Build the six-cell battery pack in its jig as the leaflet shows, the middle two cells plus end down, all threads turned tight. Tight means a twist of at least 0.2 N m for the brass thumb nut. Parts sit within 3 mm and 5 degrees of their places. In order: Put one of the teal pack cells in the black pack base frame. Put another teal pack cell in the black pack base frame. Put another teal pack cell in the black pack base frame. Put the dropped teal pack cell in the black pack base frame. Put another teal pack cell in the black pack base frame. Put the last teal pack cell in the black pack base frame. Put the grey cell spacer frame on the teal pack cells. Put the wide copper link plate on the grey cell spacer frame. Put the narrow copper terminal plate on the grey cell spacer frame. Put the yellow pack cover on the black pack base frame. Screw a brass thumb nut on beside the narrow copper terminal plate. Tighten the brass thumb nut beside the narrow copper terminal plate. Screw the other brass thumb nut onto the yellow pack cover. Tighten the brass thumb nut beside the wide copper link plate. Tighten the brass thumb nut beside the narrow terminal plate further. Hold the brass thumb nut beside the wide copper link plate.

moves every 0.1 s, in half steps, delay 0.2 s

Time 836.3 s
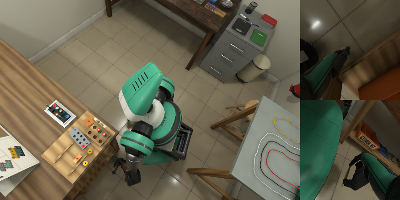C565 R511902367500600500433500425029t515517624i515577625m507545563r490543556l478542551e585796386 L467912266426552542460415534028t555396574i527359600m505347602r482355597l460379588e516789234

Lt512565540i490527520m500592507r505578517l506543514
Lt477587545i492528517m502595468r507599479l515573492
Lt442584530i495519510m503561449r506574450l516568466
Lt447557512m502520462r503529452l519534458
Lt471529499l509506475
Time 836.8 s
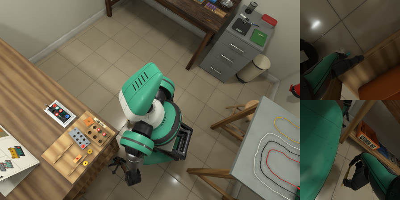C565 R511902367500600500433500425029t515517624i515577625m507545563r490543556l478542551e585796386 L467912266425552542460415534036t562470620i516389622m505448599r488448602l463447598e516789234

Rt503526495 Lt488511497l501501490
Lt494504498m500500499l499500496
Lr500500499l500500498
Lt498501500l501500499
Ll501500499
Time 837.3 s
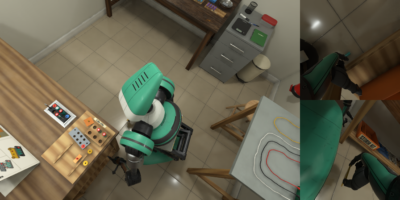C565 R511902367500600500433500425030t516516624i515577625m507545563r490543556l478542551e585796386 L467912266426552542460415534071t517512623i515395624m506457575r490460567l478461561e516789234

hold
hold
hold
hold
hold
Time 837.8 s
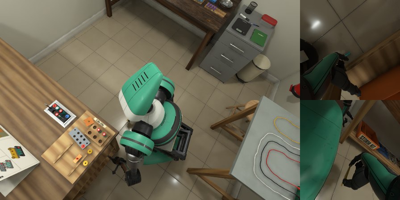C565 R511902367500600500433500425030t516516625i515577625m507545563r490543556l478542551e585796386 L467912266426552542460415534072t515513623i515395624m506456574r490460566l479461560e516789234

hold
hold
hold
hold
Rt502527494
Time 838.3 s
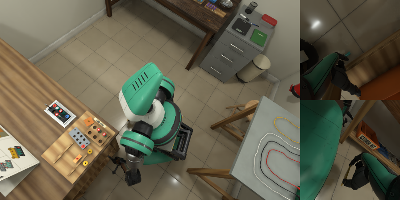C565 R511902367500600500433500425030t516516625i515577625m507545563r490543556l478542551e585796386 L467912266426552542460415534072t515512623i515395624m506456574r490460566l479461560e516789234

hold
hold
hold
hold
hold
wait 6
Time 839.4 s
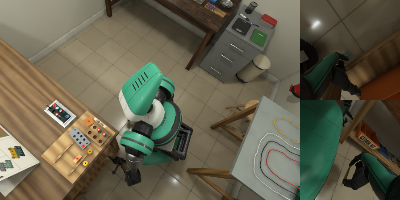C565 R511902367500600500433500425030t516516625i515577625m507545563r490543556l478542551e585796386 L467912266426552542460415534072t515512623i515395624m506456574r490460566l479461560e516789234

hold
hold
hold
Rt501527494
hold
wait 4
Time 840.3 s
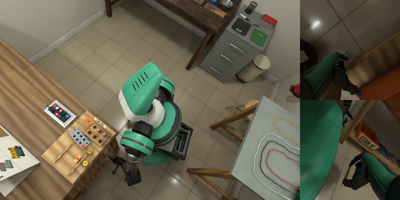C565 R511902367500600500433500425030t515516625i515577625m507545563r490543556l478542551e585796386 L467912266426552542460415534072t515512623i515395624m506456574r490460566l479461560e516789234

hold
hold
hold
hold
hold
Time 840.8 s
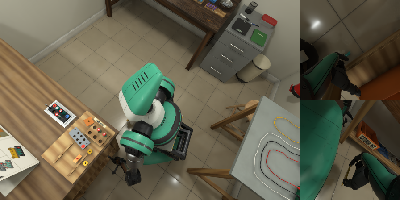C565 R511902367500600500433500425030t515516625i515577625m507545563r490543556l478542551e585796386 L467912266426552542460415534072t515512623i515395624m506456574r490460566l479461560e516789234

hold
hold
hold
hold
hold
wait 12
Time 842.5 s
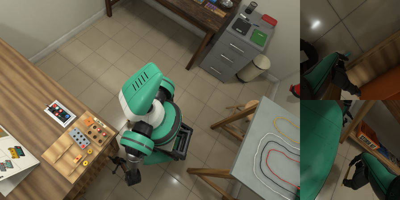C565 R511902367500600500433500425030t515516625i515577625m507545563r490543556l478542551e585796386 L467912266426552542460415534072t515512623i515395624m506456574r490460566l479461560e516789234

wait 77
Re500498512
Re496496538
Re490492561
R500500500e485490570
Re481490568
Re478488563
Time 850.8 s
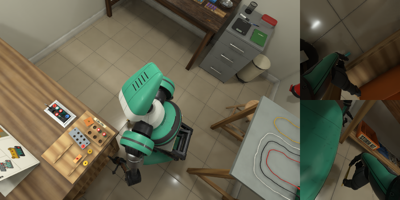C565 R511902367500600500433500425030t515516625i515577625m507545563r490543556l478542551e584795393 L467912266425552542460415534072t515512623i515395624m506456574r490460566l479461560e516789234

R500498500e472488560
Re469486556
Re465486551
Re464486545
Re465488539
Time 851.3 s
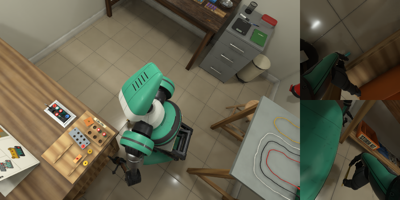C565 R511902367500600500433500426030t515516625i515577625m507545563r490543556l478542551e577792409 L467912266425552542460415534072t515512623i515395624m506456574r490460566l479461560e516789234

R495500491498502500500 L505500497
R487500480494504497500e480506499 L510500489
R481502469493504495500e480512487 L515500484
R475504466493506493500e479516478 L517498482
R475504464493506493500 L517498484
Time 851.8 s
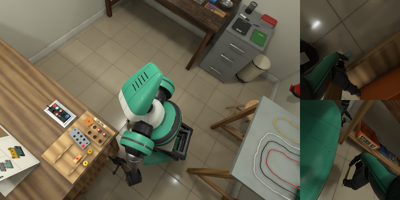C565 R509902363502600497432499427030t515516625i515577625m507545563r490543556l478542551e569792415 L469912265426552542460415534072t515512623i515395624m506456574r490460566l479461560e517789233

R475504464493506493500 L515500484
R475504464493506495500 L510500489
R475506464493508495500 L505500495
R475506464493508493500
R475504464491506492500
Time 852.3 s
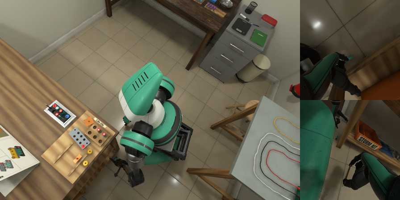C565 R503904353508599490427499431030t515516625i515577625m507545563r490543556l478542551e564796408 L472912261425552542460415534072t515512623i515395624m506456574r490460566l479461560e521788233

R475504466493506493500
R475506466493506493500
R475504464493508495500
R475504464493508495500
R475506464493508493500e468508473
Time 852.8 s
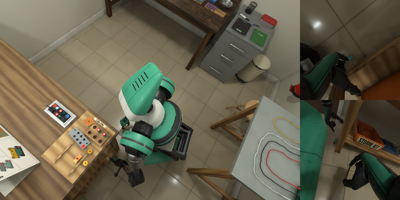C565 R497905344513598483423499436030t515516625i515577625m507545563r490543556l478542551e557799400 L472912261425552542460415534072t515512623i515395624m506456574r490460566l479461560e521788233

R475506464493506493500
R477504466493506495500
R481504469493506495500
R487502482
R493500493
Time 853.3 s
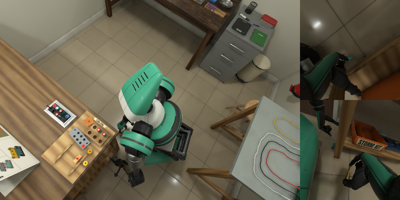C565 R491907334518595475419500441030t515516625i515577625m507545563r490543556l478542551e550801392 L472912262425552542460415534072t515512623i515395624m506456574r490460566l479461560e521788233

hold
hold
hold
hold
hold
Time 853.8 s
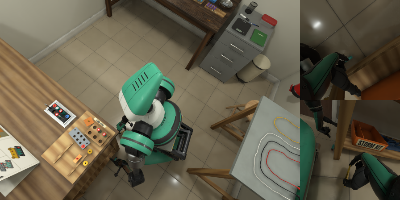C565 R490907333518595475419500441030t515516625i515577625m507545563r490543556l478542551e549801391 L472912261425552542460415534072t515512623i515395624m506456574r490460566l479461560e521788233

Rt503528493
hold
hold
hold
hold
